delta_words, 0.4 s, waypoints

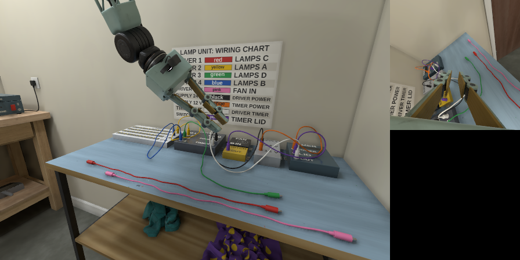R 68 134 533, 73 66 -15, -64 58 -50, 23. Camera 1155, 0 29 96, 100 0 0

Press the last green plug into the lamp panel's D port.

R right 44 down 64 near 77 tipnear 27 ccw 23 tipleft 2
